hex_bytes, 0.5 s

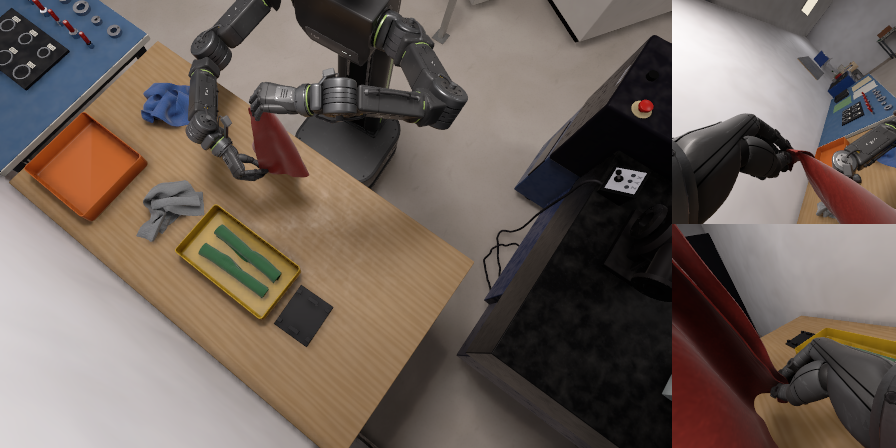R -207 1093 482, 87 50 2, 3 0 -100, 0, tips 13 31 105, 18 42 105, 4 39 106, -11 38 102, -23 40 92. L -171 814 514, -57 82 8, 81 58 -11, 0, tips 14 -44 101, 20 -50 107, 4 -37 101, -11 -39 102, -23 -40 92. Base. Camera 2095, 0 96 28, 100 0 0

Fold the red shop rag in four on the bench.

800800800800800800FFF800800800800800800800800800800800800800800800800800800800800800FFF800800800800800800800800800800800800800800800800800800
